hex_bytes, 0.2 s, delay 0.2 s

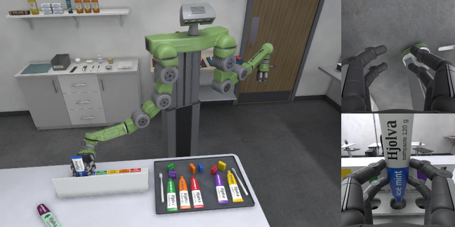R -450 871 822, 8 0 -100, -100 0 -8, 36, tips 18 -26 146, 18 26 146, -18 24 146, -18 -25 146. L 695 818 1703, 0 100 0, -10 0 -99, 40, tips 18 28 147, 18 -28 147, -18 -28 146, -18 28 147. Base. Camera 1005, -1 55 84, 100 1 0

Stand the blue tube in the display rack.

7167EF7F983980F818D44800800800800800800800800800800800800800800800800800800AEC800800800800800800800800800800800800800800800
